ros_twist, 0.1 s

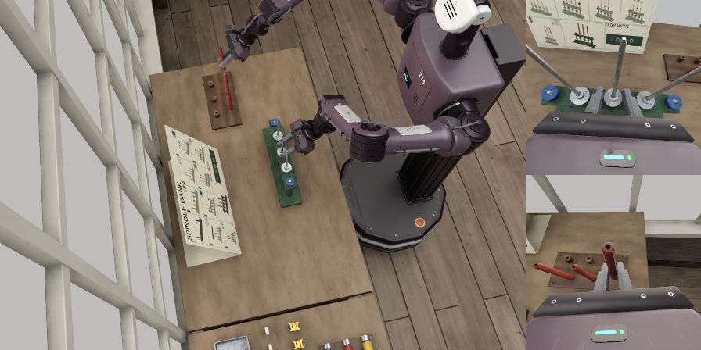R 685 -419 133, 71 9 -70, 12 -99 0, 14. L 546 0 143, 71 0 -70, -1 -100 0, 35. Base. Camera 745 768 1744, -6 -39 -92, -98 21 -2

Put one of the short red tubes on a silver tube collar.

right_twist: {linear: {x: -0.080, y: 0.141, z: 0.133}, angular: {x: 0.00, y: -0.01, z: 0.04}}
right_gripper: {position: 0.010}
left_twist: {linear: {x: 0.000, y: 0.000, z: 0.000}, angular: {x: 0.00, y: 0.00, z: 0.00}}
left_gripper: {position: 0.035}
cmd_vel: {linear: {x: 0.000, y: 0.000}, angular: {z: 0.00}}
